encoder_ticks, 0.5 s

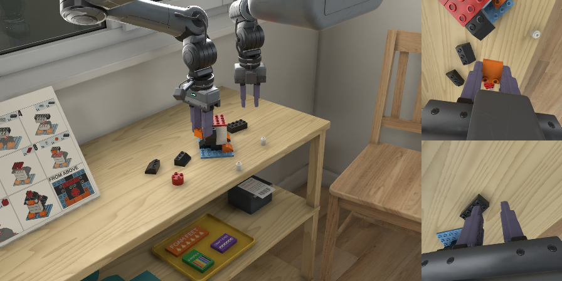R joints 79 35 -124 111 -55 -22 27, 339 -180 82, 0 0 -100, -71 -71 0, 30. L joints 74 24 -115 119 -70 -28 93, 269 99 115, 0 1 -100, -100 3 0, 30. Torso joints 498. Base. Camera -604 937 719, 63 -62 -47, -72 -70 -3
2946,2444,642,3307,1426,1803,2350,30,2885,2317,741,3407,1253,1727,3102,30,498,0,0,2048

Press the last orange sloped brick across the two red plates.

2946,2443,643,3306,1426,1803,2351,30,2951,2073,738,3241,1267,1857,2805,0,497,0,0,2048
